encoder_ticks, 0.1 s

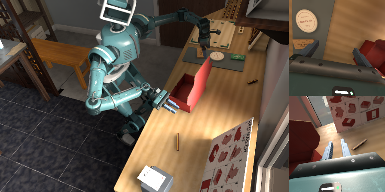R joints 72 61 -85 123 6 -63 85, 565 -239 135, 95 -1 -32, -1 -100 0, 26. L joints 91 51 -75 94 82 -99 54, 527 282 164, 20 5 -98, 22 -98 0, 110. Torso joints 305. Base. Camera 955 -978 1145, -43 53 -73, 83 54 -10
2863,2743,1083,3444,2111,1335,3014,26,3081,2624,1192,3112,2977,926,2660,110,305,0,0,2048

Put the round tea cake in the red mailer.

2853,2747,1082,3443,2086,1343,3025,26,3045,2668,1192,3040,2975,946,2578,110,305,0,0,2048
